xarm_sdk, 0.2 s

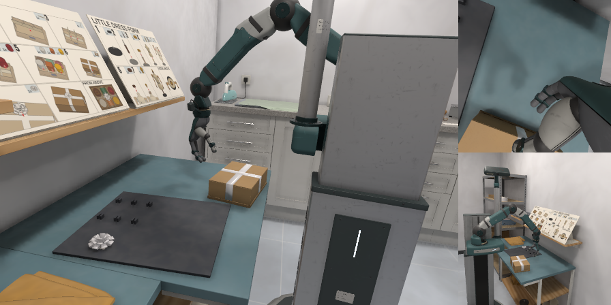R 49 502 126, -22 -62 -76, 29 70 -65, 60, tips 15 9 125, 21 85 126, 4 84 126. Base. Camera -864 167 439, 92 25 -30, 28 -96 6
arm.set_servo_cartesian([48.9, 501.8, 125.8, -139.2, 1.4, 158.8])
arm.set_gripper_position(532)
arm.move_thumb(15.4, 9.4, 124.6)
arm.move_index(21.4, 84.8, 125.6)
arm.move_middle(3.9, 84.2, 125.6)
base.move(0.0, 0.0, 0.0)

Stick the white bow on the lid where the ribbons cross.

arm.set_servo_cartesian([42.3, 518.4, 128.9, -146.8, -1.9, 154.4])
arm.set_gripper_position(530)
arm.move_thumb(15.4, 9.6, 124.6)
arm.move_index(21.5, 84.9, 125.5)
arm.move_middle(3.9, 84.1, 125.7)
